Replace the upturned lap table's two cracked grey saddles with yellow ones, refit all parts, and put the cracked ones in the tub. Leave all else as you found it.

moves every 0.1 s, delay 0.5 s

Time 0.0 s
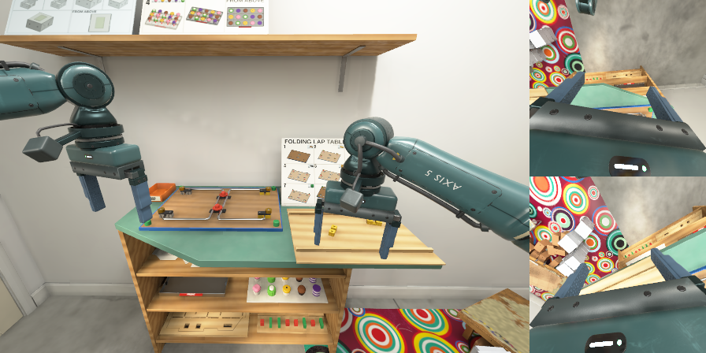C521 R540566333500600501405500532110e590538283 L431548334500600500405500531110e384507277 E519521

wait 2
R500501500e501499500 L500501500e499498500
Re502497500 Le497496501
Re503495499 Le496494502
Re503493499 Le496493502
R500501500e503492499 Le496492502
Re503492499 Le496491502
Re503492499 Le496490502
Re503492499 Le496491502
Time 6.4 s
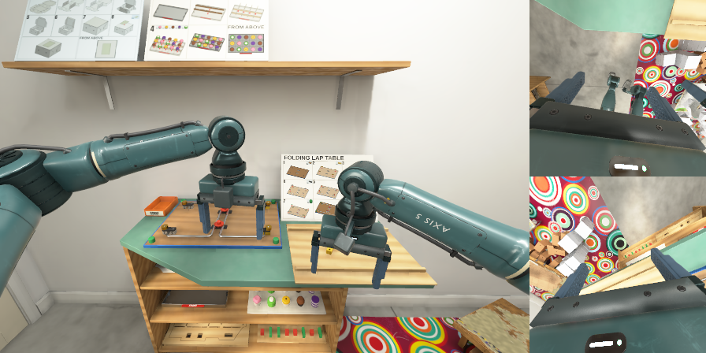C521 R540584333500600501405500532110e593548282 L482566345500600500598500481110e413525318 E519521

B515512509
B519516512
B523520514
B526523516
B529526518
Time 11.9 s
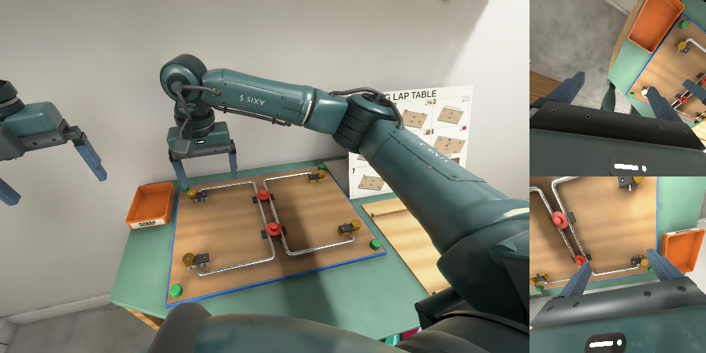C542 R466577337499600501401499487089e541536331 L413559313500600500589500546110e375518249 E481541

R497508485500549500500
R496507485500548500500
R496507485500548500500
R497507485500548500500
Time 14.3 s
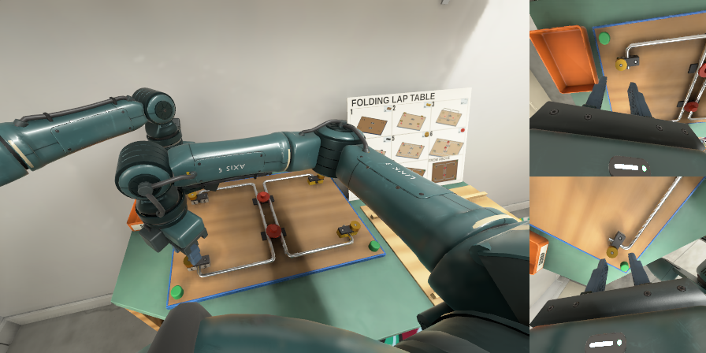C542 R459594303500600500583500445037e530548328 L447593350500600499599500486038e408534286 E481541

hold
hold
hold
hold
hold
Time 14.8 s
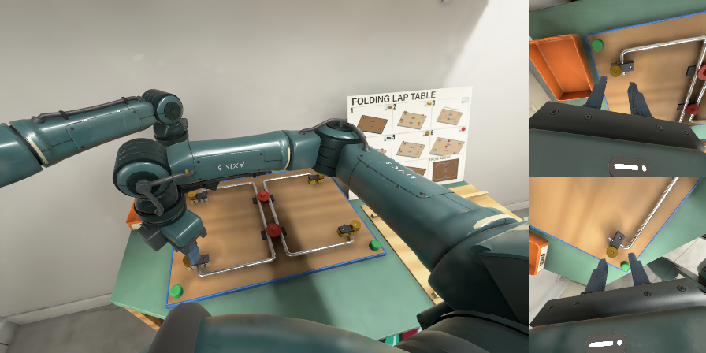C542 R459594303500600500583500445037e530548328 L448594351500600500599500484038e409533287 E481541

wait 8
R498505502 L499505502
R496510503 L498511504
R495518504 L498519505
R495523504 L498524505
R497521503 L498521503
R499513500500500500463 L499513501501500500462
R500506500 L501506500
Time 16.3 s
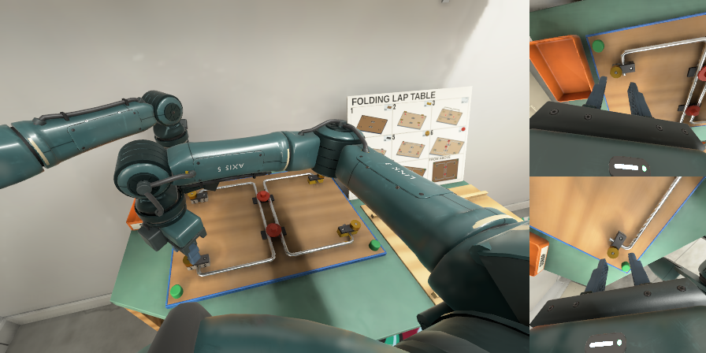C542 R458596304500600500583500445037e530549328 L447596352500600500599500484038e410535287 E481541

R500503500 L500503500500500500500
hold
L500501500
hold
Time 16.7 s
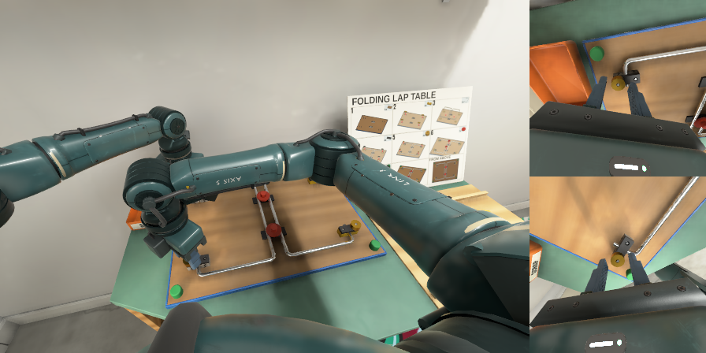C542 R457604305500600500583500445033e529553327 L446604354500600500599500484037e411539287 E481541

hold
hold
R500502500500481500500 L500501500500481500500
R500501500500462500500 L500501500500462500500e500498501
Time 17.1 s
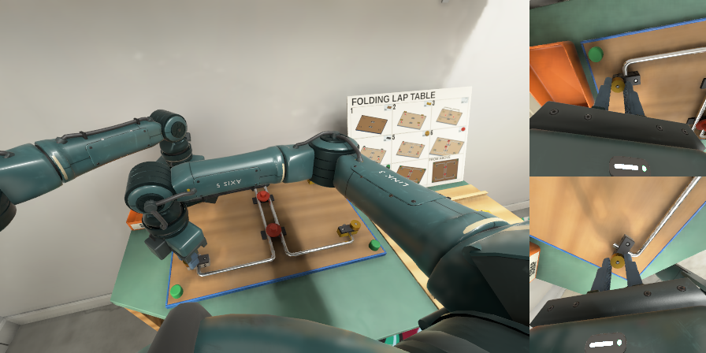C542 R457604305500600500583500445024e529553327 L446605354500600500599500484022e411540288 E481541

R501501500500452500500e499493501 L500501501499452500500
R501501500499447500500 L500501501499448500500
R501501500499446500500 L500501500500446500500
R501501500499445500500 L500501500500446500500
R501501500499445500500 L500501500499446500500
R501501500499445500500 L500501500499445500500e500498499
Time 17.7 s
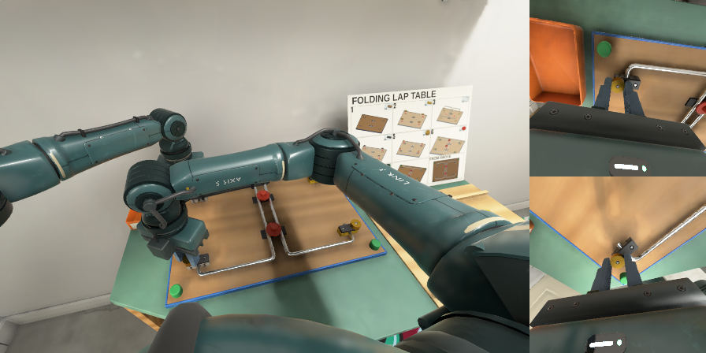C542 R457604305500600500599500489024e529551328 L446604354500600500595500531022e411538288 E481541

R501501500499445500500 L500501500499445500500
R501501500499445501500 L500501500499445500500
R501501500499445500500 L500501500499445500500e501498501
R501501500499445500500 L500501500499446500500
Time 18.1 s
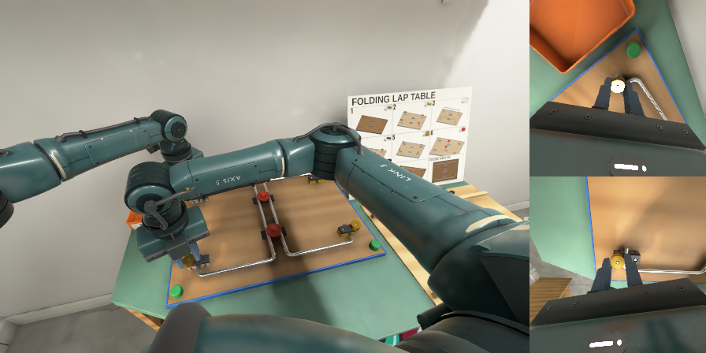C542 R457604305500600500576500565024e529549328 L446605354500600500543500590022e411539288 E481541

R501501500498446500500 L500501500499446500500
R501501500498446500500 L500501500499445499500e501498502
R501501500499446499500 L500501500499446499500
R500501500499445499500 L500501500499445499500
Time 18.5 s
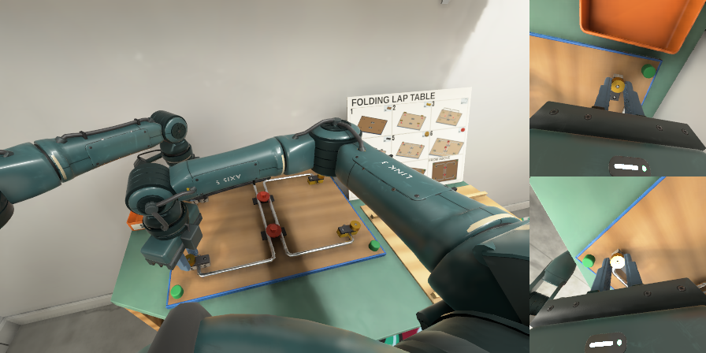C542 R457604305500600501502499600024e529546328 L446605354500600501461499592022e411538288 E481541

R500501500499445499500 L500501500499445499500e500500501
R500501500499445500500 L500501501499445499500
R500501500499445500500 L500501501499445499500e501498501
R500501500499445499500 L500501501499444500500
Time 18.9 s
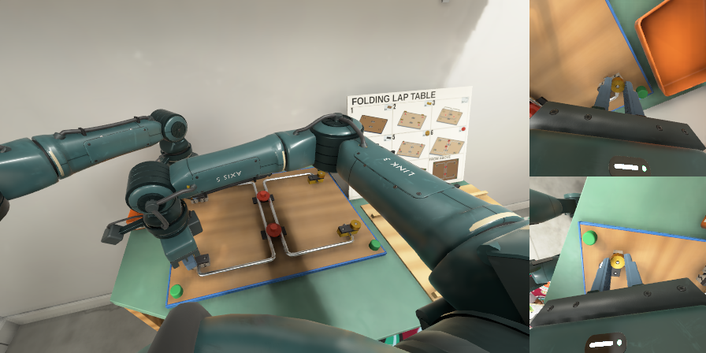C542 R457604305500600501428499570024e529545328 L446605353499600501406499534022e411537288 E481541

R500501500499445500500 L500501501500445500500
R500501500499445500500e499499500 L500501501500445500500e500497500
R500501500499445500500 L500501501500445500500
R500501500499446500500 L500501501500446500500
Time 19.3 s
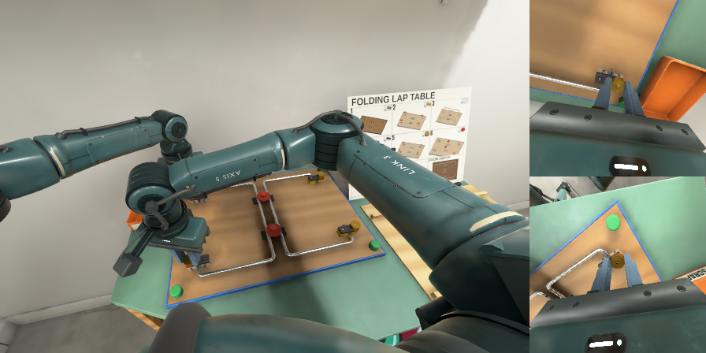C542 R457605305500600500400500494024e529544329 L447605353500600500411500454022e412537288 E481541

R500501500499450500500 L500501501499450500500e501497499
R500501500499457500500 L500501501499457500500
R500501500499473500500 L500501501500474500500
L500501501500491500500
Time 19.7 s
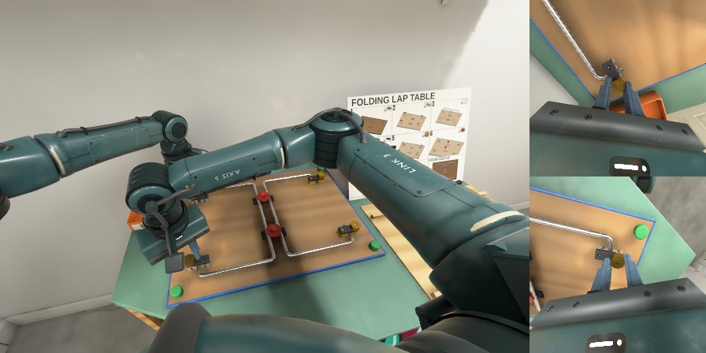C542 R457605305500600500437500422024e528542329 L447605354500600500475500403022e412536288 E481541

hold
hold
R500501500499506500515 L500501500500506500514
R501501500499514500510 L500501500500515500512
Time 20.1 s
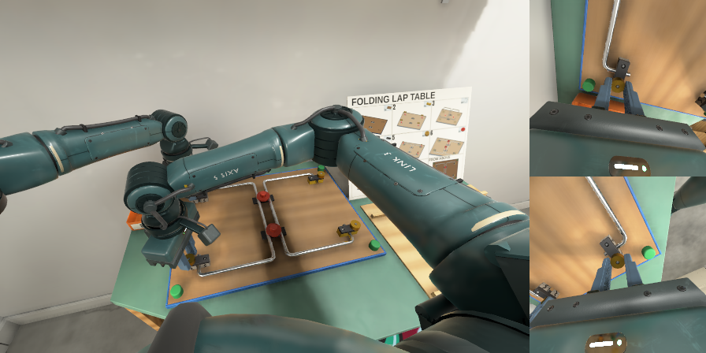C542 R457604305500600501493501400024e528542328 L447605354500600500534500406022e412535288 E481541

R501501500500531500500 L499500500500531500500
R500500500500547500500 L499499500500546500500e500501500
R500500500500554500500 L500500500500554500500
R500500500500555500500 L501500501501555500500e500501500
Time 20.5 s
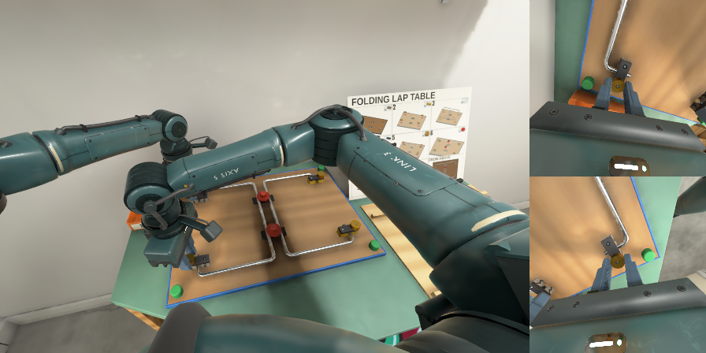C542 R457604305500600500491500400025e528542328 L447605354500600500533500406028e412535288 E481541

R500500500501555499500 L500500500501555500500
R500500500501554499500 L499500500500555500500
R499500500500554500500 L500501500500554500500e500502501
R500500500500554500500 L501500500500554500500
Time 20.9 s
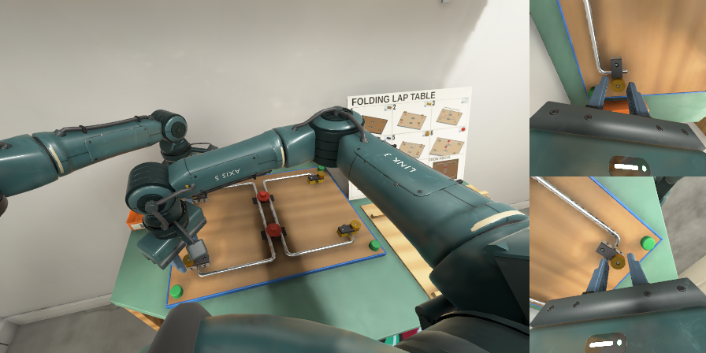C542 R457605305500600500435500424034e529543328 L446605354500600500472500404034e412536288 E481541

R500500500501554500500 L500500500500554500500
R500500500501555500500 L500500500500555500500e500501500
R500500500501554500500 L500500500501554500500
R500500500500554499500 L500500500501554500500
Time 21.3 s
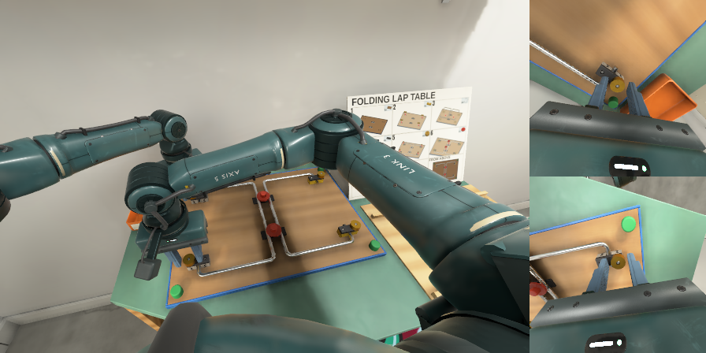C542 R457605305500600500400500497034e529544328 L446605354500600500410500456034e412537288 E481541

R500500499500554500500 L499500500500554500500e500500500
R500500500501554500500 L500500500500554500500
R500500500501555499500 L501500500501555500500
R500500500500555499500 L500501500501555500500e500502501
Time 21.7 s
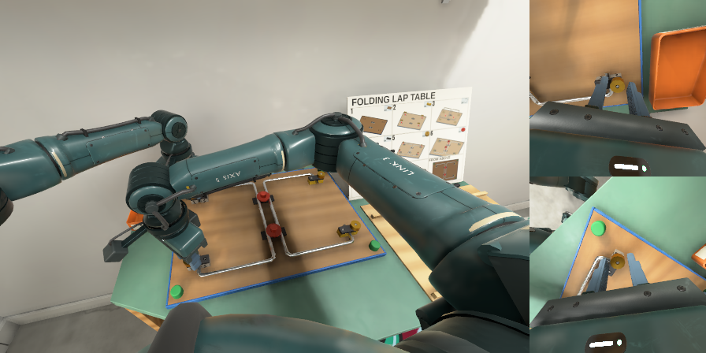C542 R457605305500600500430500572034e529545328 L447605354500600500407500537034e411538288 E481541

R500501500501554500500 L500500500500554500500
R500500500501554500500 L500499500500554500500
R500500500500554500500 L500500500501554500500e500500501
R500500501500555500500 L499500500501555500500
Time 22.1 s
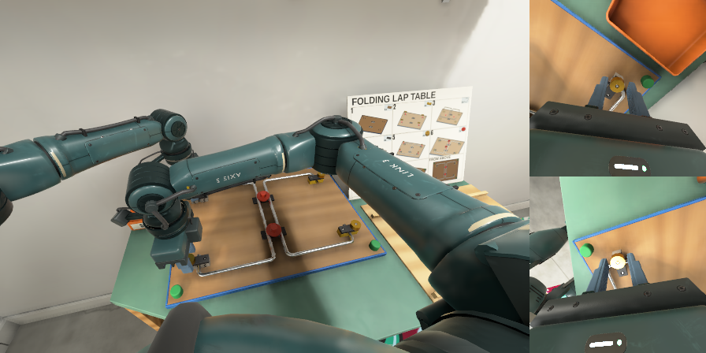C542 R457604305500600500506500600034e529547328 L446605353500600500464500593034e411539288 E481541

R500500500501554499500 L500500500501554500500
R500500500501555499500 L500500500500555500500e500499499
R500500500501555500500 L500500500500555500500
R500500500500552500500 L501500500501552500500
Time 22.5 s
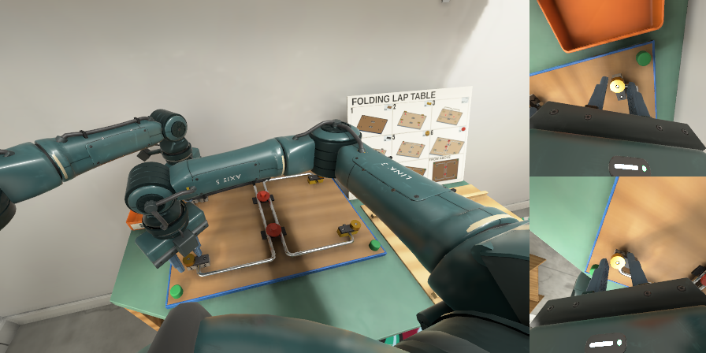C542 R457604305500600500577500563034e529549328 L446605354500600500545500589034e411539288 E481541

R500500500500541499500 L500501500501542500500
R500500500500529499466 L500500500500529500466
R500500500500513500500 L500500500
R500500500500497500500 L500500500500497500500e500495500
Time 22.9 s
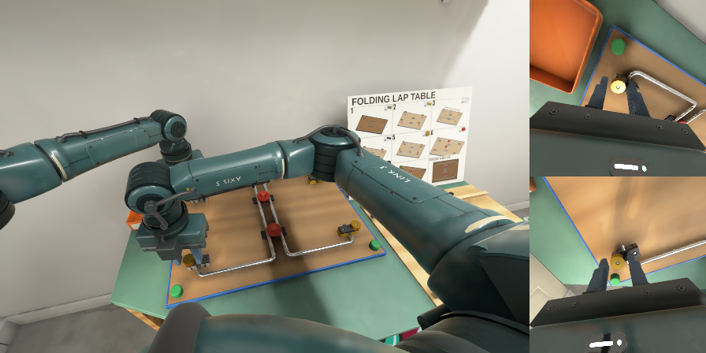C542 R457605305500600500599500485034e529551328 L446605354500600500596500527034e411540288 E481541

R500500500500479500500 L500500500500478500500
R500500500500463500500 L500500500500463500500
R500500500500452500500 L500500500500453500500
R500500500499447501500 L500500500499447500500
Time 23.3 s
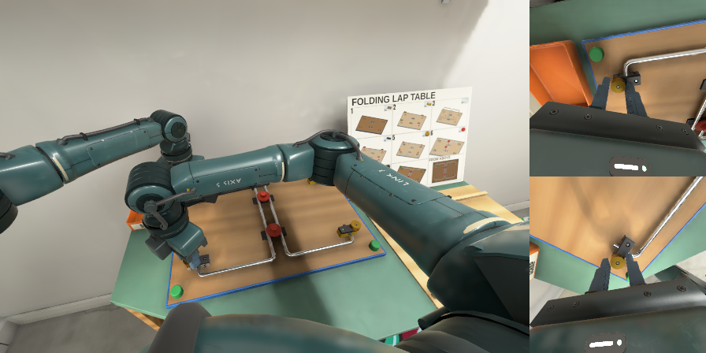C542 R457605305500600500583500444024e529553327 L447605353500600500598500483024e411541288 E481541

R500500500499446501500 L500500500499446500500e501496500
R500500500499446500500 L500500500499445500500
R501500500500446500500 L500500500499445500500
R501500500500446500500 L500500500499446500500
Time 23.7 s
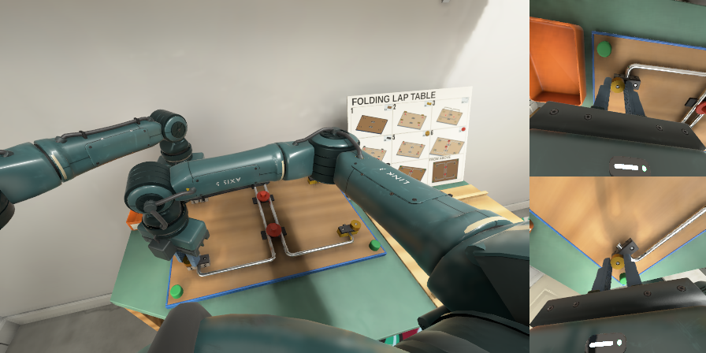C542 R457604305500600500600500490022e529551328 L447605353500600500595500531023e411540288 E481541

R501500500499445500500 L500500500499446500500e501497501
R501500500499446500500 L500500500499446500500
R501500500499446500500 L500500500499446500500
R501500500499445500500 L500500500499445500500e502497502
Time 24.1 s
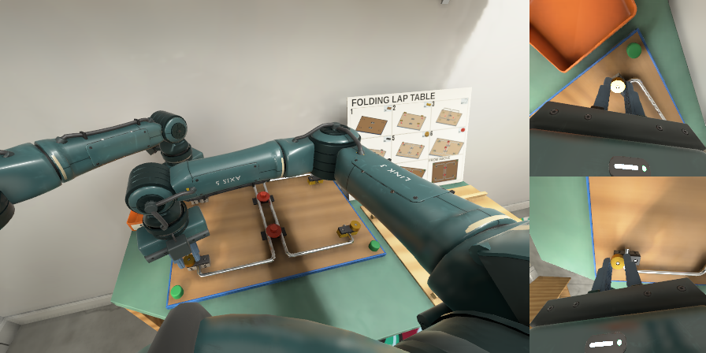C542 R457605305500600500575500566022e529549328 L447605353500600500541499591023e411540288 E481541

R501500500499445500500 L500500501499445500500
R501500500499445500500 L500500501499445500500
R501500500498446500500 L500500501499446499500
R501500500498445500500 L500500501499445499500e500498500
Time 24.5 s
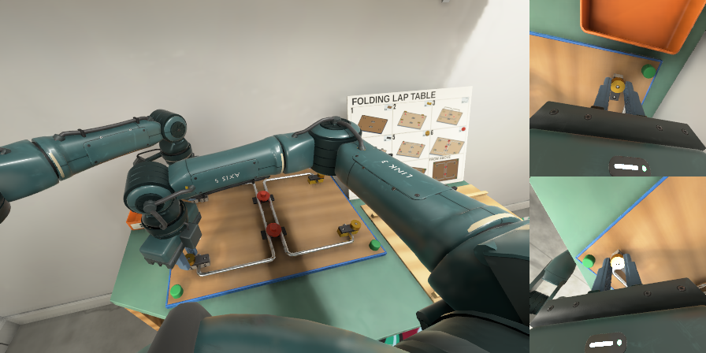C542 R457604305500600500502500600022e529546328 L447605353500600501461499592023e411538287 E481541

R501500500499445500500 L500500501500445499500
R501500501499446500500 L500500501500445500500
R501500501499446500500 L500500501500445500500e500497500
R501500501499446500500 L500500501500446500500
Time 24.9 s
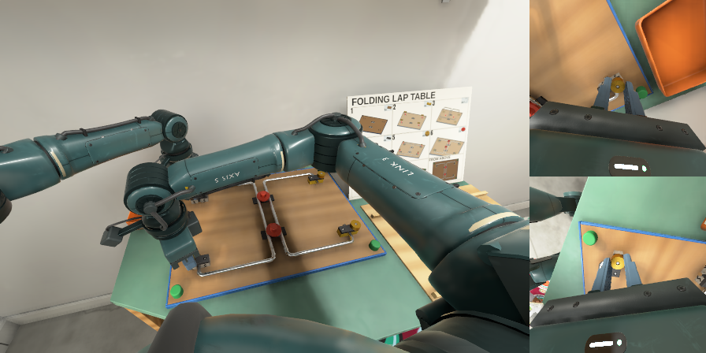C542 R457604305500600501427500569022e529545328 L447605353499600500406499533023e412538288 E481541

R500500501500445500500 L500500501500446500500
R500500501500445500500e498498500 L500500501500445500500e500497500
R500500500500445500500 L500500501499445500500
R500500500499446500500 L500500501499446500500
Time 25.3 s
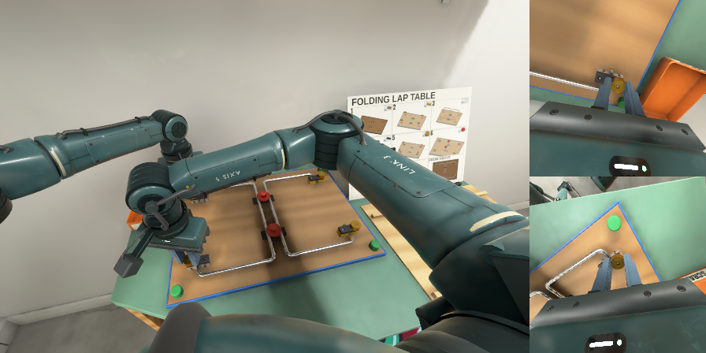C542 R457605305500600500400500493022e529544328 L447605353500600500412500452023e412538288 E481541

R500500500499450500500 L500500501500450500500e501495500
R500500500499458500500 L500500501500457500500
R500500500499475500500 L500500501500475500500
L500500500500492500500
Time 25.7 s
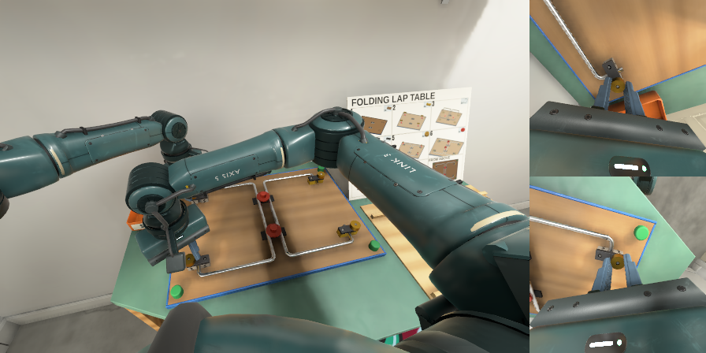C542 R457604305500600500438500422022e528542329 L447605354500600500475500403023e412536288 E481541

hold
hold
R500500500499505500515 L500500501500506500514
R500500500500514500512 L500500501500514500511
